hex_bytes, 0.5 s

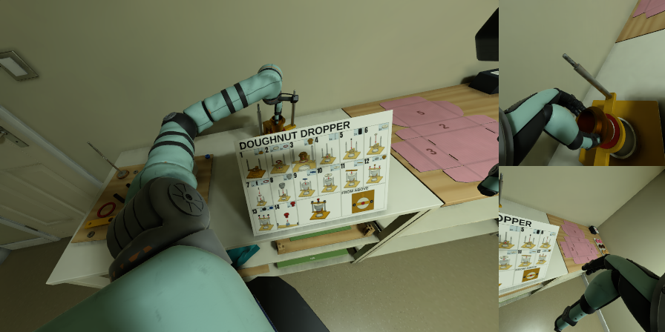R 252 159 124, 0 100 0, 79 0 62, 81, tips 13 -10 103, 18 89 104, 3 90 105. L 64 371 592, 0 100 0, -23 0 -97, 41, tips 14 -11 104, 18 -65 106, 4 -65 105. Base. Head 52 41. Camera 530, -10 73 68, 99 13 0

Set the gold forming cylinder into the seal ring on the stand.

8008008008008008000008008008008008008008008008007F681583F96C7B57FEAAF800800800800800800800800800800800800800800
